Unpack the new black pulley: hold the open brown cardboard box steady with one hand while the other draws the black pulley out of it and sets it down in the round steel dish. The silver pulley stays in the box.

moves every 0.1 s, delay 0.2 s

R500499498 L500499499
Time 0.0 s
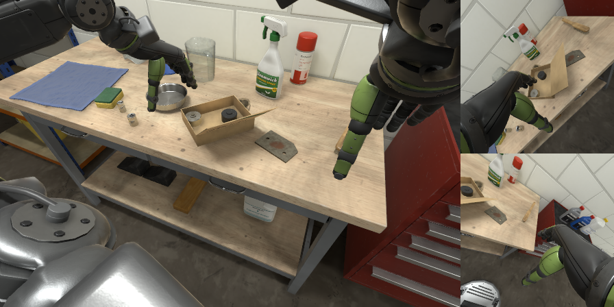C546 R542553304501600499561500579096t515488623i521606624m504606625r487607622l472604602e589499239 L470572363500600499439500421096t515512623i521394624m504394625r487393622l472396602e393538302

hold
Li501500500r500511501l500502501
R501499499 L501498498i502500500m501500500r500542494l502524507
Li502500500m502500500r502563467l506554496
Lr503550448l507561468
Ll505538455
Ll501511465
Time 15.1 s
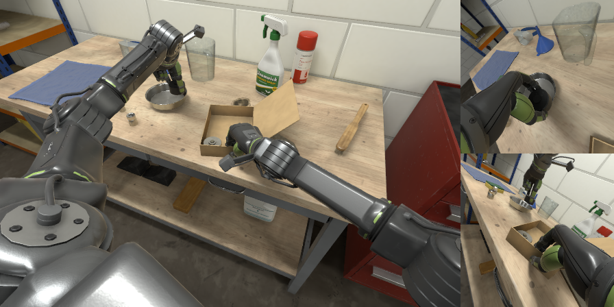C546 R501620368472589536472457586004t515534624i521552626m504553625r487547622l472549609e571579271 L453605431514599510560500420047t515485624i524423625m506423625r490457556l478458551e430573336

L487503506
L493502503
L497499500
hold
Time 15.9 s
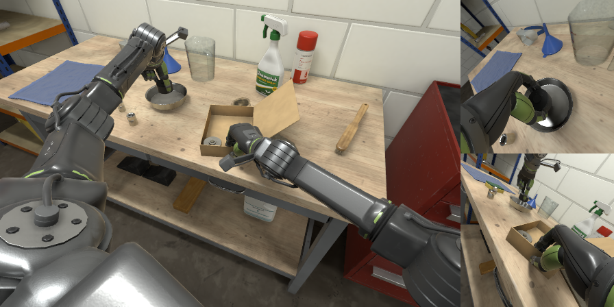C546 R501620368472589536472457586004t515534625i521552626m504553625r487547622l472549609e571579271 L445608436514599510560500420047t515485624i524423625m506423625r490457556l478458550e431572337

L502514498
L500515498
L500513498501499500500
L500510498
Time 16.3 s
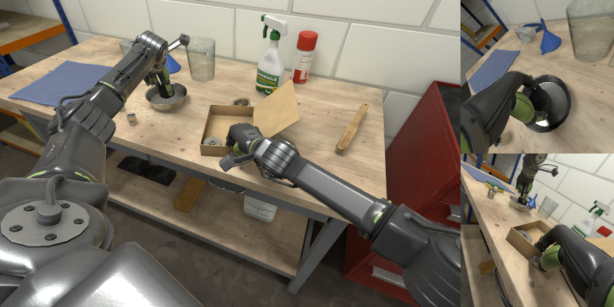C546 R501620368472589536472457586004t515534625i521552626m504553625r487547622l472549609e571579271 L445616436514599510560500420047t515485624i524423625m506423625r490457556l478458550e431575336

L501505498
L500502498
L500500498
hold
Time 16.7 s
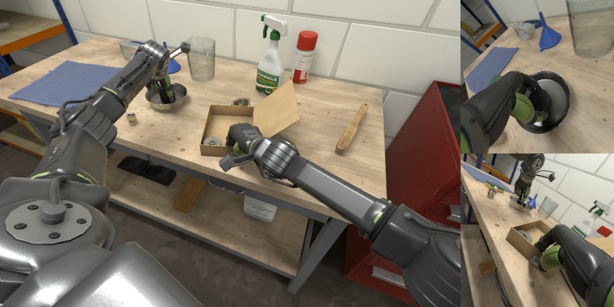C546 R501620368472589536472457586004t515534625i521552626m504553625r487547622l472549609e571579271 L445619436514598511561501421047t515485624i524423625m506423625r490457556l478458550e431576336

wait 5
L501497498
hold
Rt498506498 L500497497
hold
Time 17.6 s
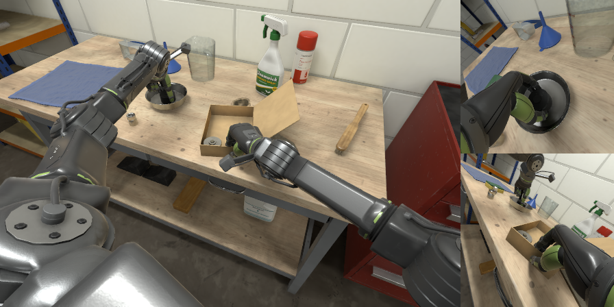C546 R501620368472589536472457586004t515534625i521552626m504553625r487547622l472549609e571579271 L445619436514598511561501421047t515485624i524423625m506423625r490457556l478458550e431576336

Rt499505499i500495499 L500498498t502477496i499512498m500511498
R500498498t500502500i500498500 Lt501492499i500504499m500504499
R500497498t500499500i500501500m500501500r500501500l500501500 L500499498t500501500i500499500m500499500
R501497498t500497500i499502499m500504500r500504500l500504500 L500498498t500503500i500497500m500497500
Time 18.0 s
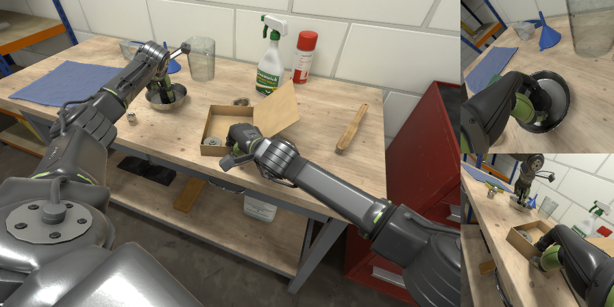C546 R501620368472589536472457586006t515533625i521554627m504553625r487547622l472549609e571579271 L445619436514598511561501421048t515486625i524423625m506423625r490457556l478458550e431576336

R500496498t500496500i499502499m500506500r500506500l499505500 L500496498t500504500i500495500m500495500
R500493498t500486499i500521497m500518500r499526502l500524500 L500492498t500515500i500483500m500483500r500502504l500502504
R500489497t500479498i500530496m500515500r499527500l499524501 L500488497t500515500r500501504l500501503
R501482495t500486499i500522497m500514500r500520500 L500480497t500510500r500502507l501502505e500490504
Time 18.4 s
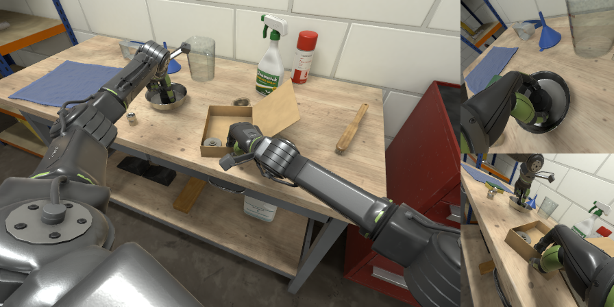C546 R501618368472589536472457586018t515526625i520558627m504561625r487557622l471558610e571578271 L445618436514598511561501421062t515492625i524415626m506415626r490458557l478459551e431576336

R501475492t500497500i500508500m500509500r501509499l501510499 L502473496m501497500l501501502
R503467484 L512469487500502500500r500500503l500500502
R504465475t500504500 L523470476499504501500t500499500r500500502l500500502
R506468467t500502500 L530477467498506502500r500500502
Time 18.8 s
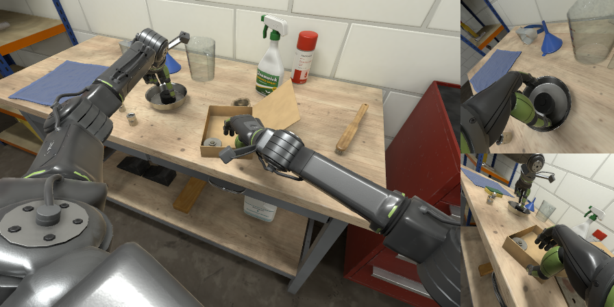C546 R501608364472589536472457586048t515514624i521579625m504576625r487578622l472578609e576574270 L448608434514598511560501420083t515503625i524405625m506404626r490460563l478460556e429572336

R507475461i500499500 L535487464498509503500r500500502
R507481457 L537495463498510503500l500500502
R507485456 L537499462497510503500r500500501
R507488456 L537503462497510503500
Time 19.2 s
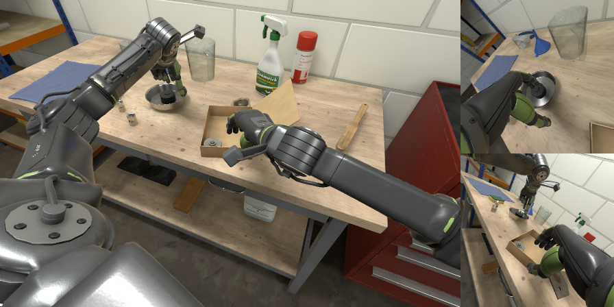C546 R505597346472589536472456586046t515516624i521577625m504577625r488578622l472579609e588571266 L464601417510599507549501413082t515502625i524405625m507404626r490459566l478460558e423572333

R507490456 L536506463498510503500e500504499
R506492459 L532509467498509503500l501501501e502504500
R505494464e513505488 L527509472498507502500e504504501
R504496473e509505491 L521508479498505501500
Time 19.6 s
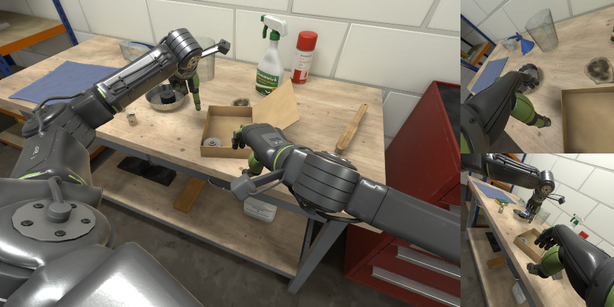C546 R507593331472589536473456586046t515516624i521577625m504577625r488578622l472579609e598571259 L476604404506600504537501407082t515502625i524405625m507404626r490459566l478461559e423574333

R503498481e506502494 L514506485498504501500
R501498490e502499498 L507503492
Re500499500
hold
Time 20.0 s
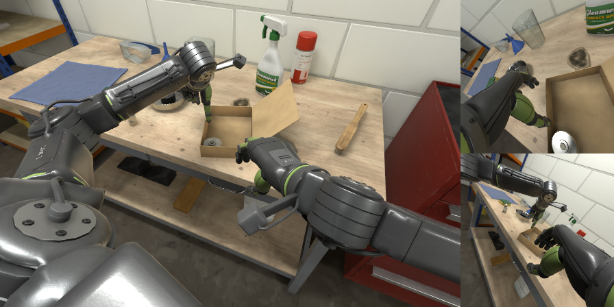C546 R509592322472589536472457586046t515516624i521577625m504577625r488578622l472579609e601573256 L483607398505600501532500405082t515502625i524405625m507404626r490460566l479461560e424575333

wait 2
R500499498
L500502498
L499509497501499500500
L498516497501498500500
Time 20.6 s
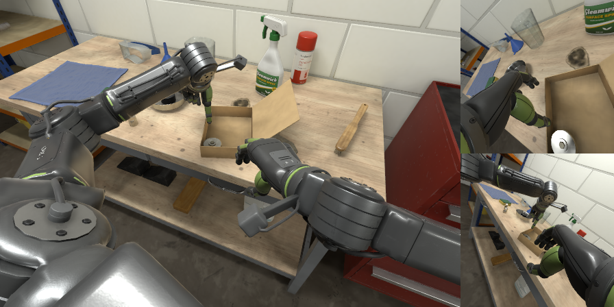C546 R509592322472589536472457586046t515516624i521577625m504577625r488578622l472579609e601573256 L483608398505600501532499405082t515502625i524405625m507404626r490460566l479461560e424576333

L498519497501498500500
L498517498501502500500
L499512499500507500500
L499506502500511501500
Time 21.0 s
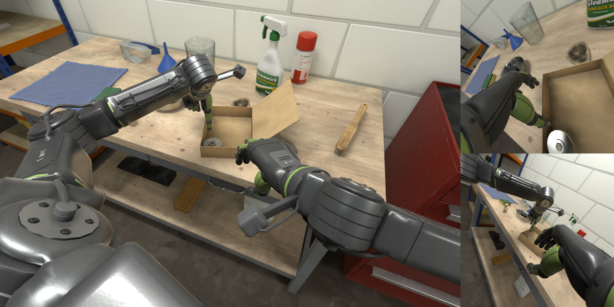C546 R509592322472589536472457586046t515516624i521577625m504577625r488578622l472579609e601573256 L482615397505600502534500406082t515502625i524405625m507404626r490460566l479461560e422578331

L499501504500514501500
L498499506500514501500
L497498510500513501500i500501500
L497498513501514501500t500495501i500503501m500502500r500500499l500500499
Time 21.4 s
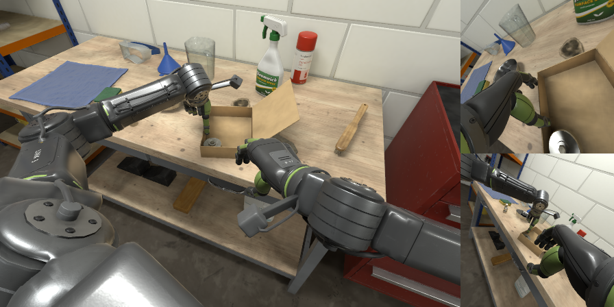C546 R509592322472589536472457586046t515516624i521577625m504577625r488578622l472579609e601573256 L481618399504600501514500401082t516502625i524405625m507404626r490460566l479461560e419576330

L498497515501516502500t500491501i500505501m500505500r500500497l501500497
L498498515500517502500
L499498515501517502500r500500497l501500497
L501498516501517502500i500501500r500500497l500500497
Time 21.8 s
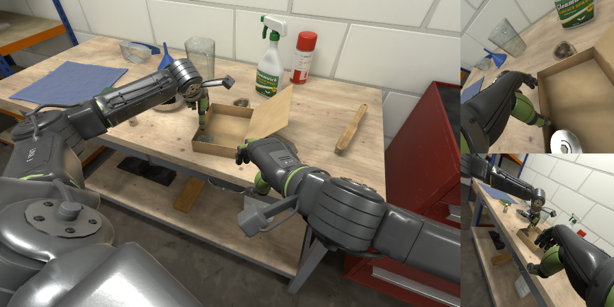C546 R509592322472589536472457586046t515516624i521577625m504577625r488578622l472579609e601573256 L480618406501600500491500400073t516496626i524408626m507409626r490460564l479461557e419575330

L502498516501517502500t499500500i500499500m500499500r500500497
L503498515501516502500t499502499m500498499l500499498
L504498515502516502500t498503499i500498499r500499499
L505498514502517502500t499504499m500498500r500499500l500499501
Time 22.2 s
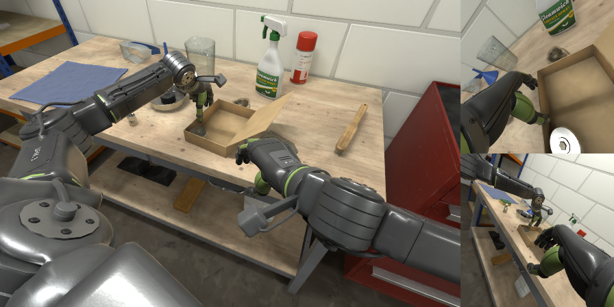C546 R509592322472589536472457586046t515516624i521577625m504577625r488578622l472579609e601573256 L481618413499600501469500405071t517495626i523408626m507409626r490460561l479461555e423576332

L506498514501517502500r500499502l500500502
L507498514502517502500i500498500m500498500
L508498514502517502500t499502500r500500502l500500502
L508498512502515502500r500501502
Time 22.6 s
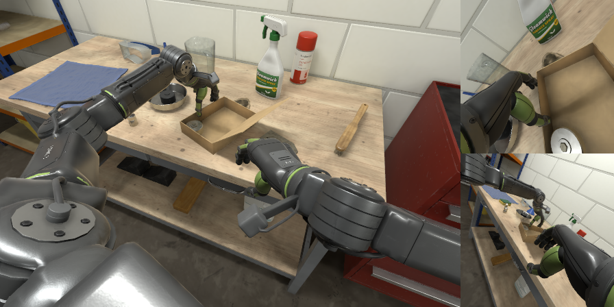C546 R509592322472589536472457586046t515516624i521577625m504577625r488578622l472579609e601573256 L483618420496600503446500416077t516499625i523407625m507406625r491459561l479460555e430577336

L508498509502514502500l500500502
L506498507502512502500
L505499505501508501500r499500501
L503496502501504500500
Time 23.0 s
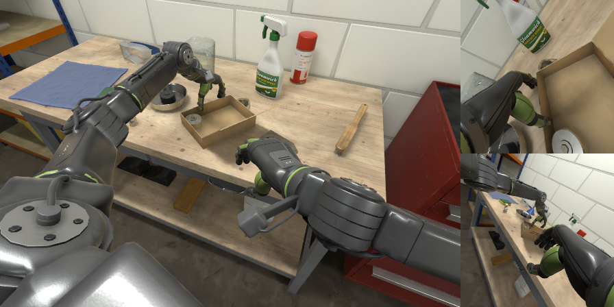C546 R509592322472589536472457586046t515516624i521577625m504577625r488578622l472579609e601573256 L487618426494600506427500431080t516500625i523406626m507405625r491460564l478460558e439576339

L501492499
L500483498
L499474496500499501500t499500500
L499466492500497500500
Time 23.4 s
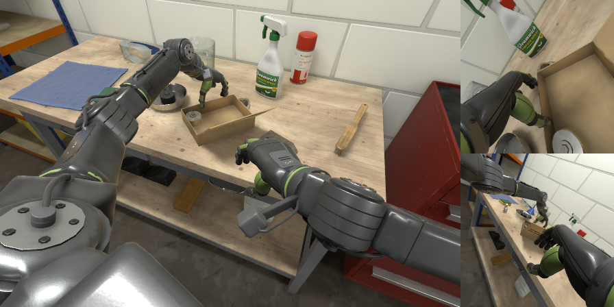C546 R509592322472589536472457586046t515516624i521577625m504577625r488578622l472579609e600573256 L487616427495600507425501434080t516501625i523405626m507405625r490460564l478460558e440575340

L499461486500497500500t499501500i501499500r500500502l500500501
L498463480500497500500e482488497
L497470475500497500500
L496478475l501501501
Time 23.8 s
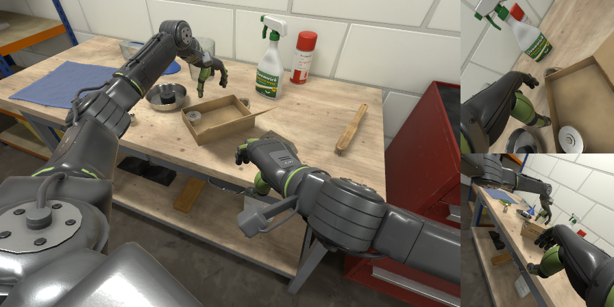C546 R508592322472589536472457586046t515516624i521577625m504577625r488578622l472579609e600573256 L487601423494600507427501431081t515501625i524405626m507405625r490460565l478460559e434570339

L497485479499498500500
L499492486
L500496493
hold
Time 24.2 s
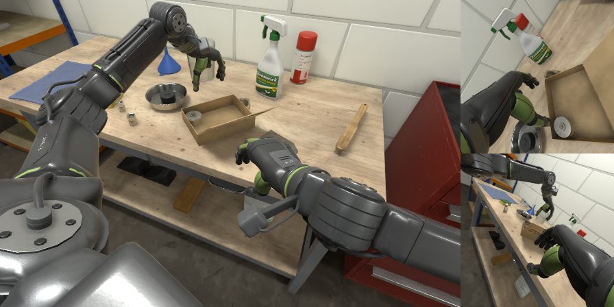C546 R509592322472589536472457586046t515516624i521577625m504577625r488578622l472579609e601573256 L485593414494600507430500428081t515502625i524405626m507405625r490460566l479461560e427568337

hold
hold
hold
hold
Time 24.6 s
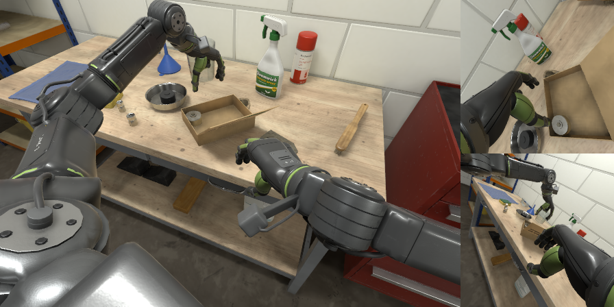C546 R509592322472589536472457586046t515516624i521577625m504577625r488578622l472579609e601573256 L485593413494600506430500428081t515502625i524405626m507405625r490460566l479461560e427568336

hold
hold
hold
hold
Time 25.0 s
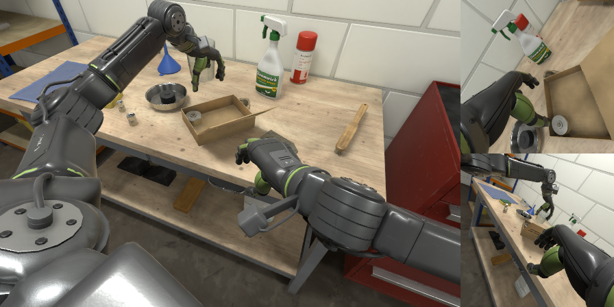C546 R509592322472589536472457586046t515516624i521577625m504577625r488578622l472579609e601573256 L485593413494600506430500429081t515502625i524405626m507405625r490460566l479461560e427568336

hold
hold
hold
hold
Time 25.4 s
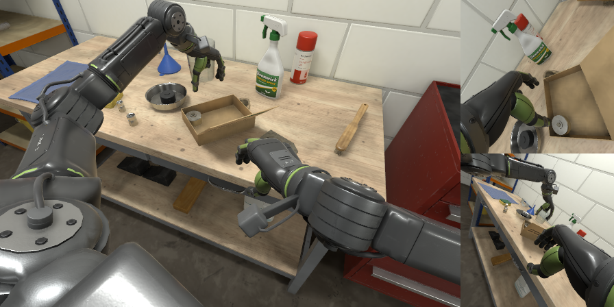C546 R509592322472589536472457586046t515516624i521577625m504577625r488578622l472579609e601573256 L485593413494600506430500429081t515502625i524405626m507405625r490460566l479461560e427568336

done
